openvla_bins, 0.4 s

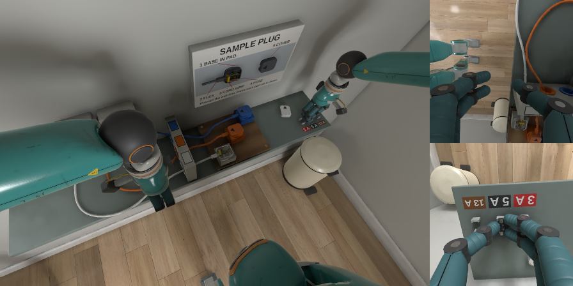R 357 -101 774, -6 48 88, -91 33 -25, 5, tips 0 -10 147, 12 11 148, -12 11 147. L -124 105 482, -4 49 87, -40 -81 43, 30, tips 0 24 146, 12 -23 146, -12 -23 146. Base. Camera 633, 5 -48 -88

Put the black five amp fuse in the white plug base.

128 127 126 128 128 128 0 128 133 126 128 124 127 128 125 127 128 128 128 128 128 128 61 128 128 128 128 128 128 128 128 128 128 128 128
